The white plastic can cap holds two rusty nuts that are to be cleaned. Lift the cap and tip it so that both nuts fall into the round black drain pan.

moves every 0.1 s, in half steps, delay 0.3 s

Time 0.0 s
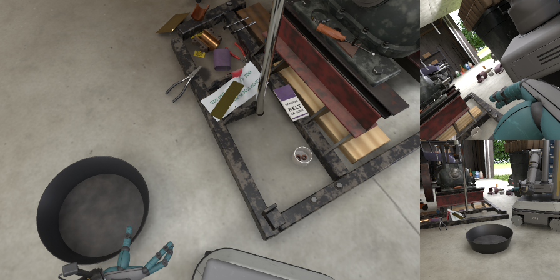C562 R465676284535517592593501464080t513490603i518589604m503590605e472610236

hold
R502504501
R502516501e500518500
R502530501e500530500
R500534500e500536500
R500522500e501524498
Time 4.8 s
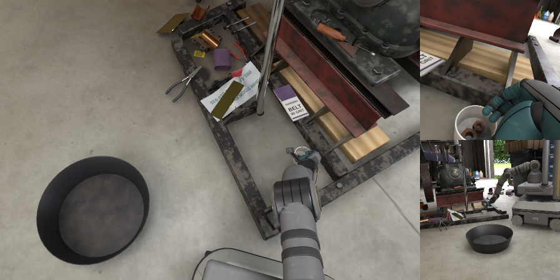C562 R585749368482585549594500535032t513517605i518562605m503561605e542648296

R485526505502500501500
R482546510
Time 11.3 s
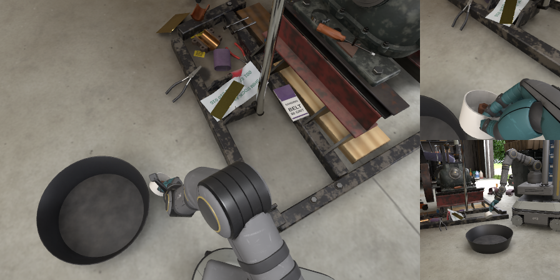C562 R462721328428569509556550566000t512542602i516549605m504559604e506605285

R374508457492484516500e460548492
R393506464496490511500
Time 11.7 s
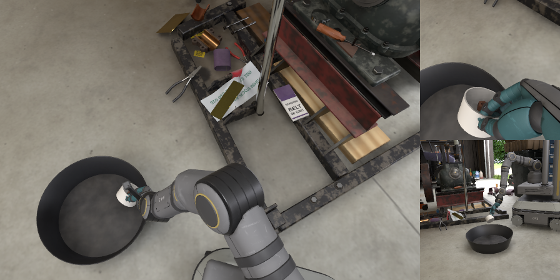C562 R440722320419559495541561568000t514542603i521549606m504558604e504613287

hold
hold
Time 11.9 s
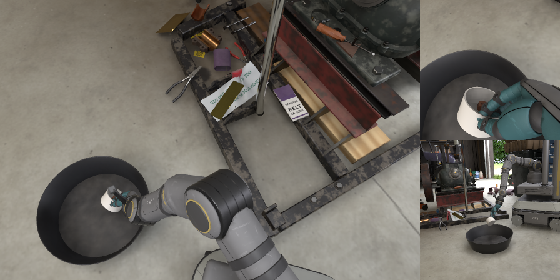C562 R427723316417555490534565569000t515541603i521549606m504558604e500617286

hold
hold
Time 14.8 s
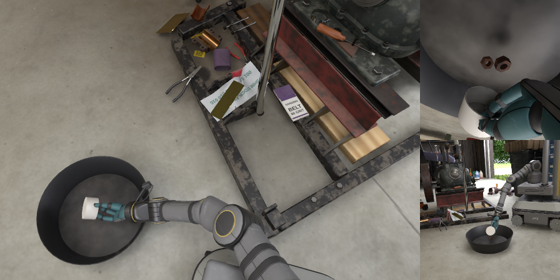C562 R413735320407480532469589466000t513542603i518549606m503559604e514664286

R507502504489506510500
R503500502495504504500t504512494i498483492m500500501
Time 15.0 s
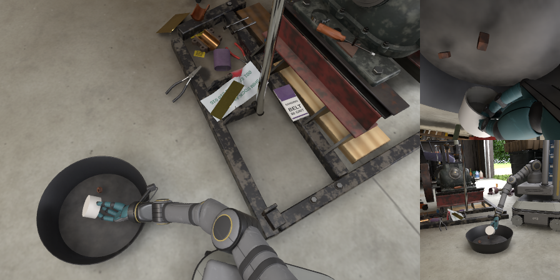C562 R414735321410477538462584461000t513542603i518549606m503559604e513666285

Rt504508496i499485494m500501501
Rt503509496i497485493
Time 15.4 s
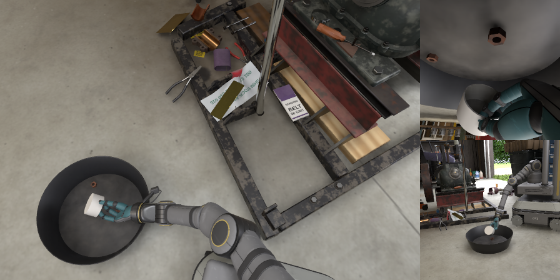C562 R416736322414474544454577455000t514540603i523547605m505559604e512668283

hold
hold
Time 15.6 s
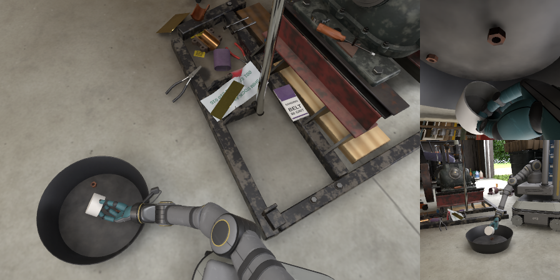C562 R416736322414474544454577455001t514539603i521546605m505559605e512668283

R499496502t505512495i499488495
hold
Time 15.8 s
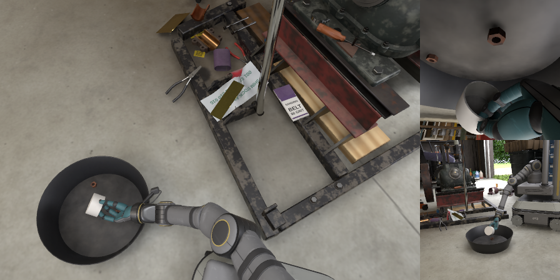C562 R416736322414474544454577455001t513539603i519547605m505560605e512668283

hold
hold
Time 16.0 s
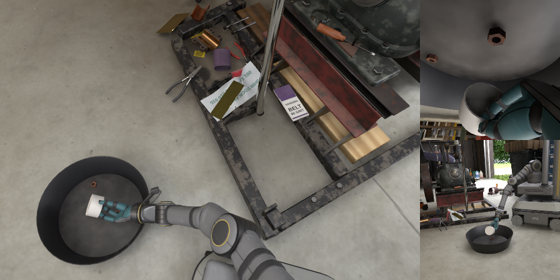C562 R416736322414474544454577455001t512539603i516547605m504560605e512668283

R514484504501500498500
R534466509502498497500e542452546
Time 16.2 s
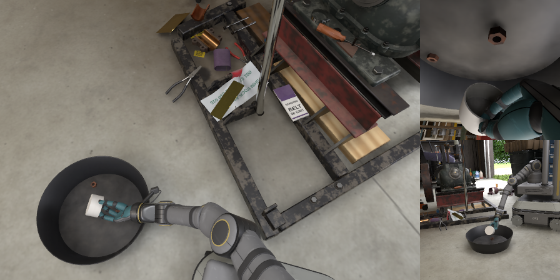C562 R416736322414474544454577456001t512540603i516547605m504560605e512668283

R566444519507496485500
R591432527511494474500t507513494m500499499
R611428532515492464500t507515493i500486494
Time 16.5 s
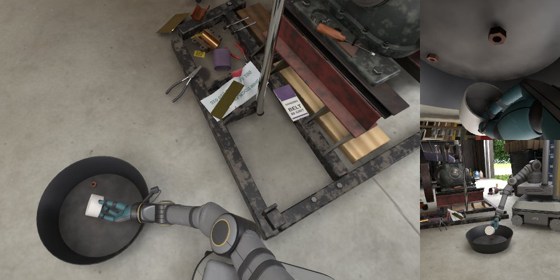C562 R416736322414474544454577456001t512540603i516547605m504560605e513668283

R622430534518490459500t507517491i500484492m500498499
R629438534520488456500t507518491i500483492
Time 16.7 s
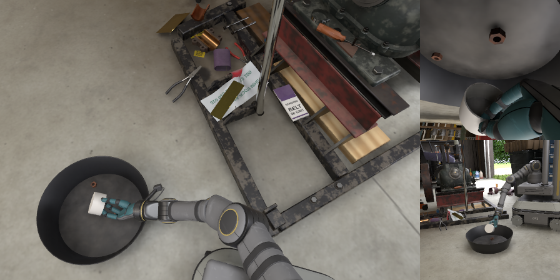C562 R419733323414475544455578456001t512540603i516547605m504560605e518662289

R631444535520488456500t507518491i500482492m499498500
R632452537520490456500
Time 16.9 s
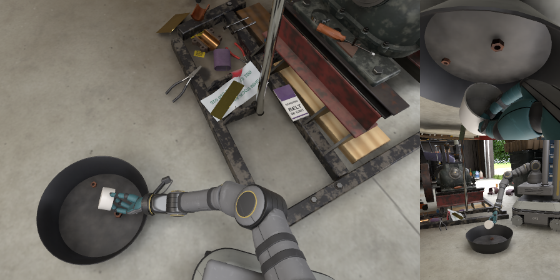C562 R429726326411483541465584459001t512540603i516547605m504559604e527651295

R633456538520490456500
R635462539520490456500
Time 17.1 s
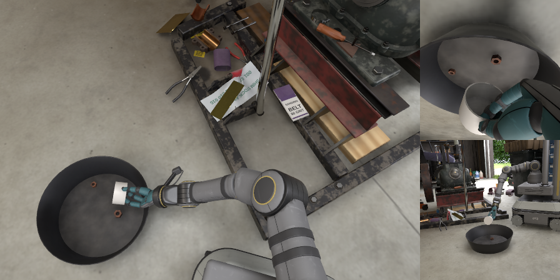C562 R439721329408492538477590463000t513540603i518547605m505558604e534639298

R635466539520490456500
R633472538520490456500
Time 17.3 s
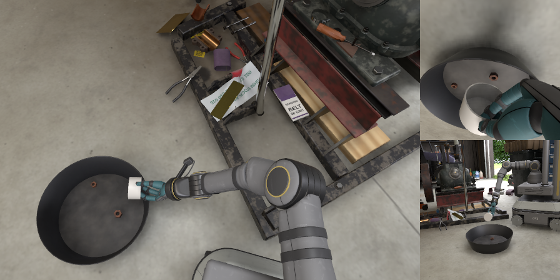C562 R447718331406499535487593466000t513540603i517548605m504558604e537628298

R633476538520490456500
R635480539520490456500
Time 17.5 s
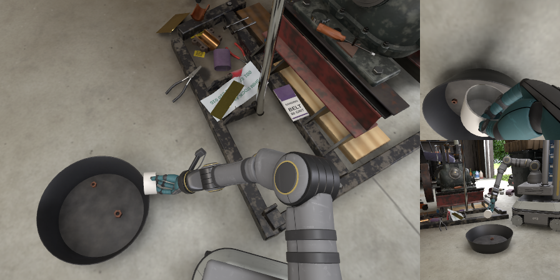C562 R462714335406512533503596473000t512540603i516548605m504557604e538618297

R634484541520490456500
R635490539520490456500
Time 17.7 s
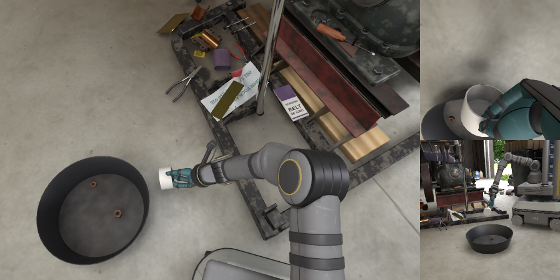C562 R470713337407519531513597477000t512540603i516548605m504557604e538610294

R633494538520490456500
R635498539520490456500
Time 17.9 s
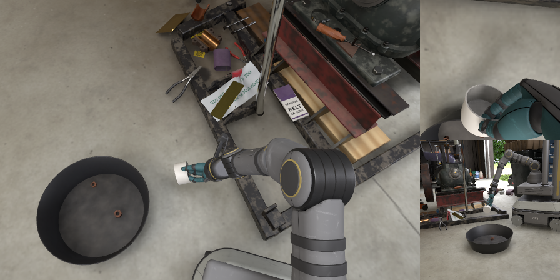C562 R484711341410532530528595485000t512540603i516548605m504557604e537604292

R633502538520490456500
R633508538520490456500
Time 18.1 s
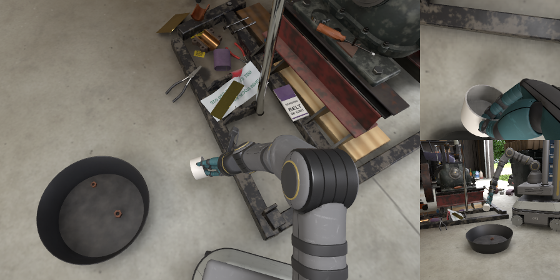C562 R495710344414541529541591491000t512540603i516548605m504557604e536601290

R632514537520492456500
R630520536520492456500
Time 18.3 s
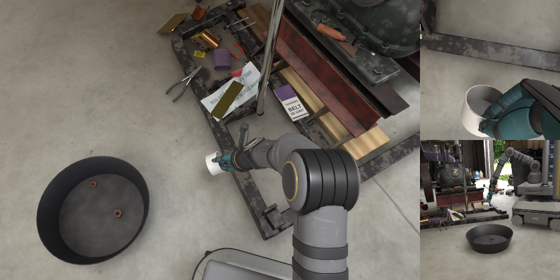C562 R507710348419550530552585498000t512540603i516548605m504557604e536599289

R628526535520492456500
R626534534520490456500
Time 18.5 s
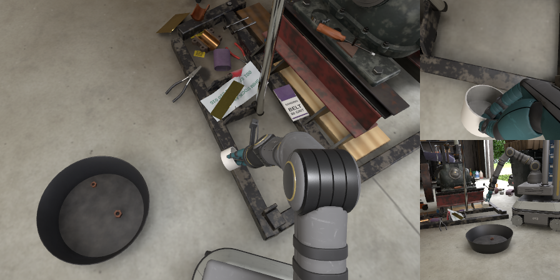C562 R519711351425558530562578504000t512540603i516548605m504557604e536599289

R626540534520490456500
R622548534520490456500
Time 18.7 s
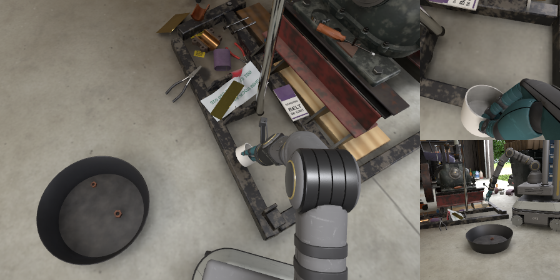C562 R530713354432566532572569510000t512540603i516548605m504557604e537600290

R619556532520492456500
R612566531521492454500
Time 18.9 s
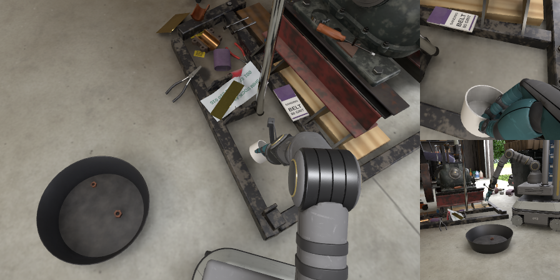C562 R538715357438571534578561514000t512540603i516548605m504557604e539603291

R607576527521492454500
R597590526520492456500e526612516
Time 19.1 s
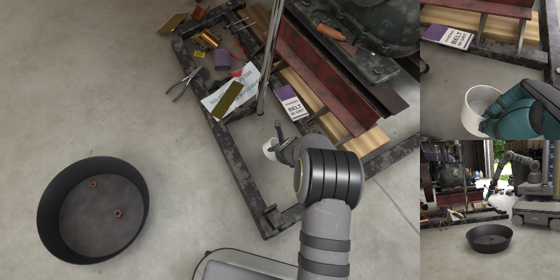C562 R549719360446576536584550520000t512541603i516548605m504557604e543607293

R584602523520492459500
R569610518517494464500e498646503
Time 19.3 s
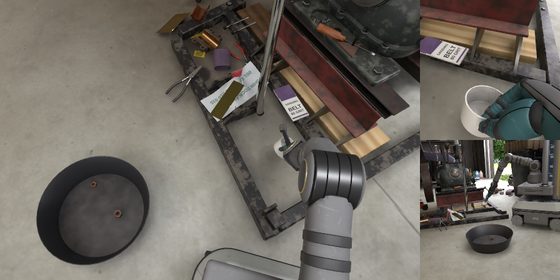C562 R559724363455580539589538525000t512541603i516548605m504557604e546613294

R553614513515494472500e493652489
R534602509
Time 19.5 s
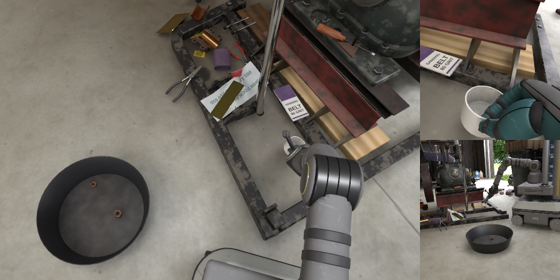C562 R569730365465584542593524529000t512541603i516548605m504557604e549622296

R520586505505498491500
R509568501
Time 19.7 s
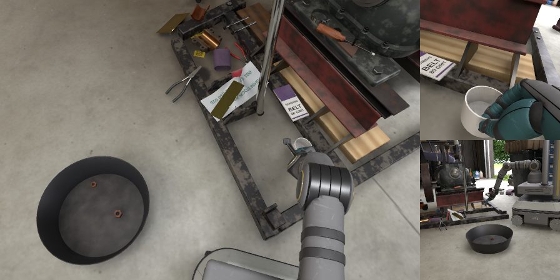C562 R578741368476585547594508533000t512541603i516548605m504557604e550634297

R503552499
R498532499
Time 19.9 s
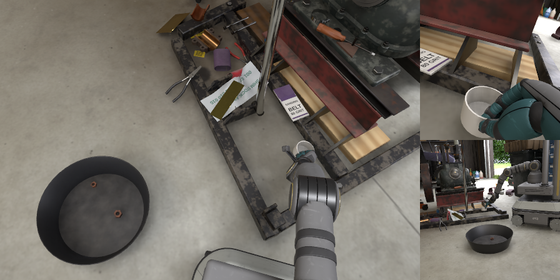C562 R582751369480585549594501535000t512541603i516548605m504557604e549646295

Rt507511495i501485493m500503500
R497506501m500503501
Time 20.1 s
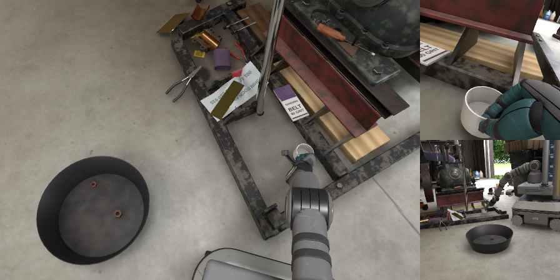C562 R583757369481585549594500535000t512541603i516548605m504557604e549655293

R500502500
Ri500485494
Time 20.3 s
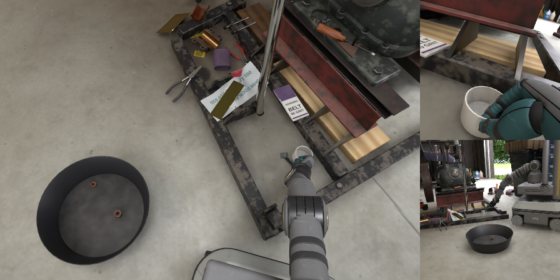C562 R583760369482585549594500535000t512541603i516548605m504557604e548660291

Rt504509497i500489496
Rt501503499i499496499m500500499
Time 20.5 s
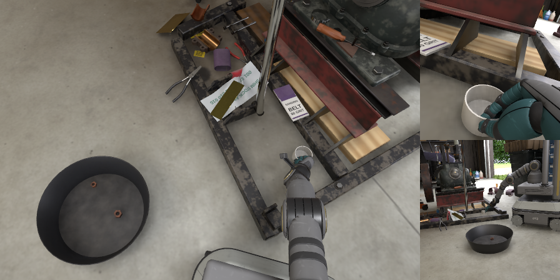C562 R583761369482585550594500535000t513540603i516548605m504558604e548661290

Rt499500500i499500500
Rt500499500i499501500m500501500
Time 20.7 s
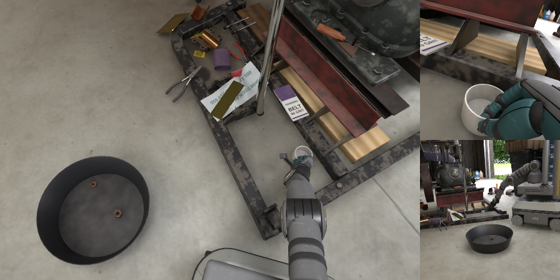C562 R583761369482585550594500535001t513540603i518548605m504559604e548661290

Rt500498500i500502500m500503501
Rt501498499i500502499m500504500
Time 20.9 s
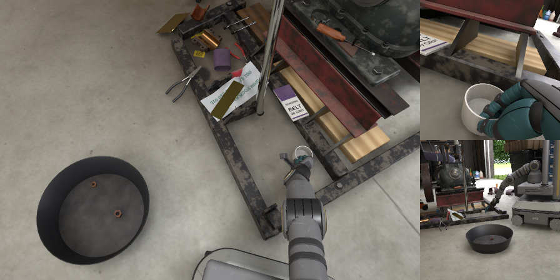C562 R583761369482585550594500535002t514539604i518548606m504559604e548661290

Rt500492500i500506499m500507500
Rt500483501i500510500m500513501
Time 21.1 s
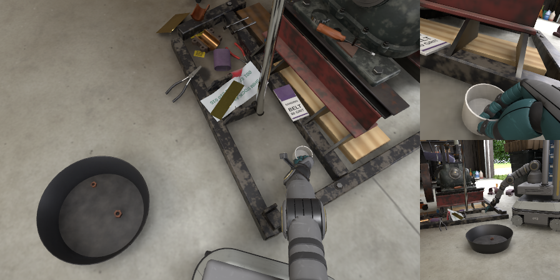C562 R583761369482585550594500535003t513539604i517549606m504559604e548661290

Rt500483501m500509501
Rm500504501
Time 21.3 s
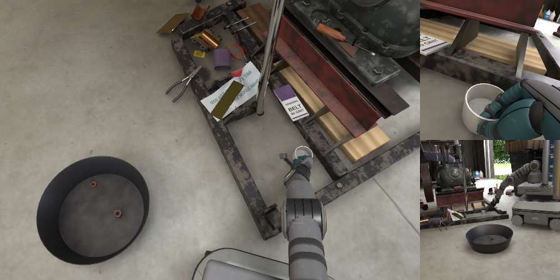C562 R583761369482585550594500535006t513537603i517551606m504561604e548661290

R500496500t500494500
R502486497
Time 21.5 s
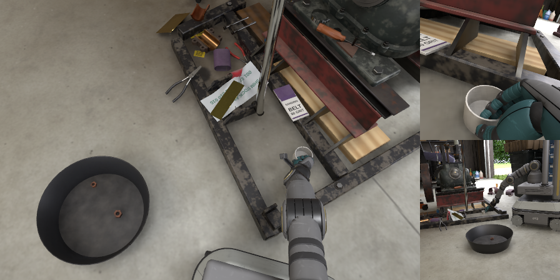C562 R583761369482585550594500535017t513531604i517555605m504567604e548661290

R504470493m500498500
R507446485m500497500
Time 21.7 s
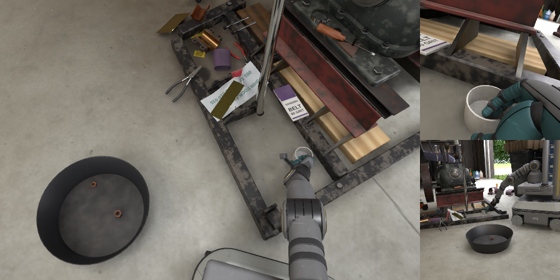C562 R583761369482585550594500535032t513521604i517560606m504572605e548661290

R507424481m500496500
R507404476m500496500
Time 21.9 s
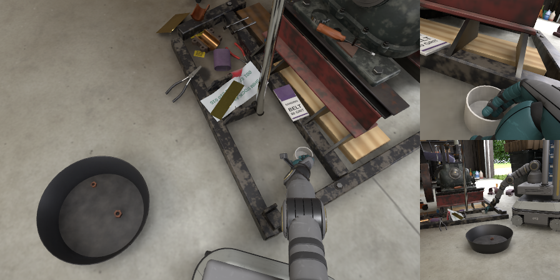C562 R583761369482585550594500535034t513519604i517560606m504571605e548660291

R507392476m500495500e518370516
R506390478m500495500
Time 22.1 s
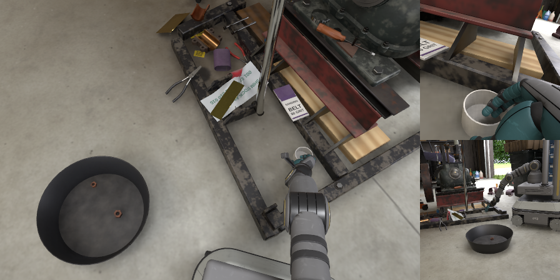C562 R584757368482585550594499535033t513519604i517560606m504570605e549655293

R506398483m500495500
R506418487m500496500
